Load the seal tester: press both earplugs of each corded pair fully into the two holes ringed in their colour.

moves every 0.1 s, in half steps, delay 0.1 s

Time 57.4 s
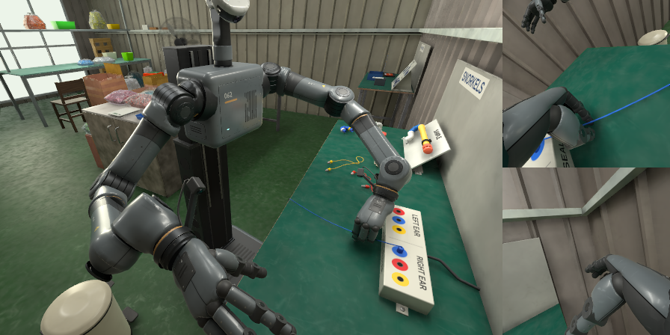C531 R506579295585552496516467407096t517487622i529606623m506607625r482607621e405595381 L582636374500600500567500574000t517465624i524447626m506456575r487460566e583560469

Lt500494499
Lt500495500
Lt501497499i500505499
Lt501494498i499507497m500500498r500500498
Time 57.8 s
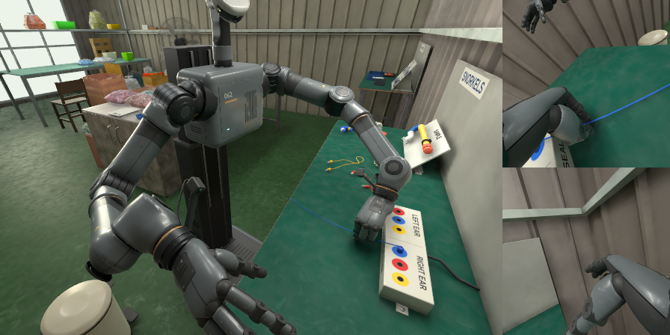C531 R506579295585552496516468407096t517487622i529606623m506607625r482607621e405595381 L582636374500600500567500574000t517460624i524449625m506456575r487460566e583560469

Lt501497499i500504499m500500497
L498500501t501496499i500504499r500500497
L494498506503500501500m500500497r500500497
L486498515
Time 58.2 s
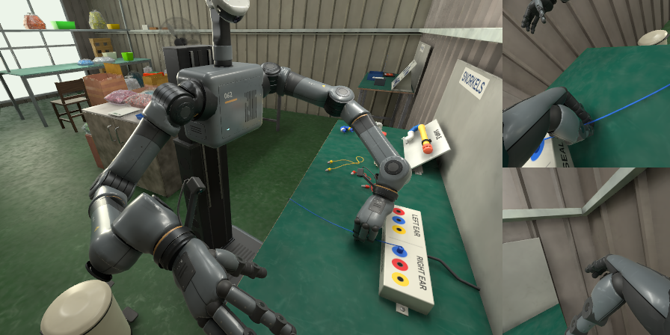C531 R506579295585552496516468407096t517487622i529606623m506607625r482607621e405595381 L581636375499600501567500574000t516460624i524450625m506456571r487459563e583559470

L476496530504500502500i500507498
L464494542507502505500t501492497i499510496m500500499
L457492550507502505500t502489496i499513495m500500497r500499498
L453492555508502507500t502489496r500500497
